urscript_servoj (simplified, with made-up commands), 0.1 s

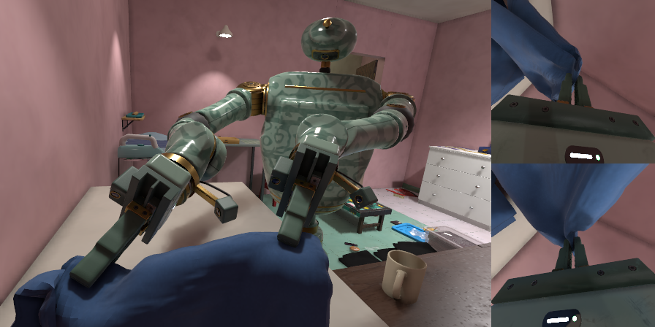R joints 74 28 -64 57 27 -51 130, 787 -311 1068, 89 -20 -40, 45 47 76, 7. L joints 87 -18 -90 31 34 -41 2, 737 -131 1098, 89 -25 -37, 41 12 90, 7. Torso joints 369. Base. Camera 976 -157 1227, -97 -9 -22, -11 99 7
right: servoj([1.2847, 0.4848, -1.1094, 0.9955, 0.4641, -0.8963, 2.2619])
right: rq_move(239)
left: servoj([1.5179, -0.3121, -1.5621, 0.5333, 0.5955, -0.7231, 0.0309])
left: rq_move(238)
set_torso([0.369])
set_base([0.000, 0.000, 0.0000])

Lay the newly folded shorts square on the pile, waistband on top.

right: servoj([1.2711, 0.5131, -1.1053, 1.0384, 0.4985, -0.9154, 2.2461])
right: rq_move(242)
left: servoj([1.5069, -0.2980, -1.5495, 0.5857, 0.6043, -0.7782, 0.0597])
left: rq_move(243)
set_base([0.000, 0.000, 0.0004])
